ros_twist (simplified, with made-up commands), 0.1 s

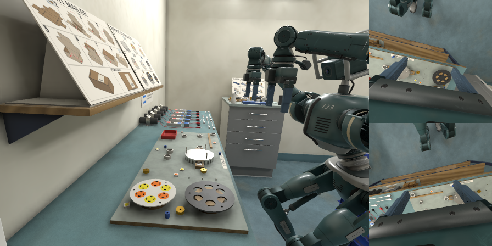R 401 -112 290, 0 0 -100, 0 100 0, 110. L 420 251 299, 0 0 -100, 0 100 0, 110. Base. Camera 700 900 392, 4 -97 -25, -100 -5 3

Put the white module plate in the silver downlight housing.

right_twist: {linear: {x: 0.000, y: 0.000, z: 0.000}, angular: {x: 0.00, y: 0.00, z: 0.00}}
right_gripper: {position: 0.110}
left_twist: {linear: {x: 0.000, y: 0.000, z: 0.000}, angular: {x: 0.00, y: 0.00, z: 0.00}}
left_gripper: {position: 0.110}
cmd_vel: {linear: {x: 0.269, y: 0.096}, angular: {z: -0.01}}
